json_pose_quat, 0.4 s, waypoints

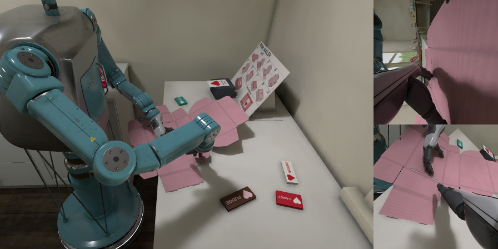R 504 -218 802, -6 -38 -92, 13 91 -39, 30, tips 55 104 75, 27 143 97, 5 154 102. L 424 -7 757, 72 -2 -70, -2 100 -5, 96, tips 7 21 118, 17 -114 119, 4 -114 121. Base. Camera 418 -768 1446, 6 79 -61, 100 -6 2
{"right": {"position": [0.504, -0.218, 0.802], "rotation": [0.019, -0.071, -0.977, 0.198], "gripper": 0.030, "thumb": [0.055, 0.104, 0.075], "index": [0.027, 0.143, 0.097], "middle": [0.005, 0.154, 0.102]}, "left": {"position": [0.424, -0.007, 0.757], "rotation": [0.388, -0.018, 0.921, -0.021], "gripper": 0.096, "thumb": [0.007, 0.021, 0.118], "index": [0.017, -0.114, 0.119], "middle": [0.004, -0.114, 0.121]}, "base": [0.000, 0.000, 0.000]}

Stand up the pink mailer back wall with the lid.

{"right": {"position": [0.509, -0.227, 0.795], "rotation": [0.012, -0.074, -0.983, 0.165], "index": [0.027, 0.144, 0.097], "middle": [0.005, 0.153, 0.102]}, "left": {"position": [0.425, -0.004, 0.746], "rotation": [0.382, -0.017, 0.924, -0.016], "thumb": [0.015, 0.018, 0.119], "index": [0.021, -0.113, 0.120], "middle": [0.004, -0.113, 0.121]}}
